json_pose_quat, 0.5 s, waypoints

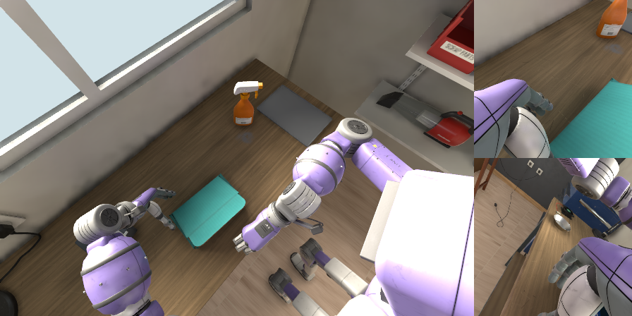R 348 126 909, 9 10 -99, -1 100 10, 44, tips 15 18 124, 21 76 125, 4 77 125, -13 77 122. L 575 263 908, -50 -32 -81, -84 41 36, 96, tips 15 12 123, 21 -105 124, 4 -107 126, -13 -107 122. Base. Camera 359 191 1577, 30 -27 -92, -64 -77 1
{"right": {"position": [0.348, 0.126, 0.909], "rotation": [0.046, -0.002, 0.998, 0.049], "gripper": 0.044, "thumb": [0.015, 0.018, 0.124], "index": [0.021, 0.076, 0.125], "middle": [0.004, 0.077, 0.125], "ring": [-0.013, 0.077, 0.122]}, "left": {"position": [0.575, 0.263, 0.908], "rotation": [0.312, 0.544, -0.779, -0.013], "gripper": 0.096, "thumb": [0.015, 0.012, 0.123], "index": [0.021, -0.105, 0.124], "middle": [0.004, -0.107, 0.126], "ring": [-0.013, -0.107, 0.122]}, "base": [0.000, 0.000, 0.000]}

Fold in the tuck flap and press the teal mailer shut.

{"right": {"position": [0.349, 0.139, 0.908], "rotation": [0.070, 0.003, 0.996, 0.053], "gripper": 0.043, "index": [0.021, 0.076, 0.126], "middle": [0.004, 0.075, 0.125]}, "left": {"position": [0.573, 0.204, 0.910], "rotation": [0.361, 0.650, -0.661, -0.099], "thumb": [0.015, 0.013, 0.124], "index": [0.021, -0.106, 0.124]}}
